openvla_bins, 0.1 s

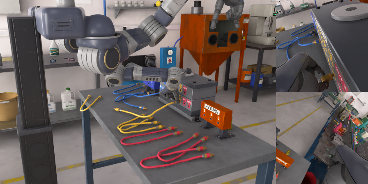R 326 -246 1003, 0 95 30, 91 -13 40, 72, tips 15 -12 123, 15 106 124, 6 43 74, -10 40 66, -21 39 60. L 211 50 1519, 35 81 46, 47 27 -84, 4, tips 16 -33 125, 16 -59 125, 7 -45 63, -10 -43 56, -22 -42 51. Base. Camera 1445, 0 -95 -31

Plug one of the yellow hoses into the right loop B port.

128 128 128 128 128 128 190 128 128 128 128 128 128 128 128 128 128 128 128 128 128 128 130 128 128 129 124 126 0 128 128 128 128 128 128 128 128 128 128 128 128 128 128 128 128 128 128
